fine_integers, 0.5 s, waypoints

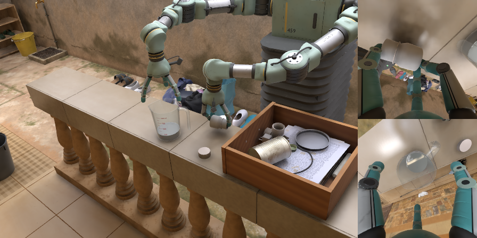R 622 -332 204, 0 0 -100, 84 55 0, 142, tips 0 -82 147, 71 41 147, -71 41 147. L 491 -195 62, -5 -16 -99, 92 -39 2, 51, tips 0 9 146, 67 -39 147, -11 -7 147. Camera 1414 545 842, -59 -60 -55, -65 75 -12
62168,-33233,20406,14899,27639,35,14210,0,-8182,14668,7073,4082,14673,-7073,4082,14673,49068,-19481,6225,25256,16661,-2027,5077,0,934,14618,6701,-3949,14705,-1079,-733,14727

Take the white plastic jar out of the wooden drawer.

62181,-33235,20404,14903,27638,30,14210,0,-8180,14669,7068,4079,14675,-7068,4079,14675,48957,-19923,4417,25268,16661,-2043,3596,0,618,14463,5597,-3320,15112,-476,-1000,14538
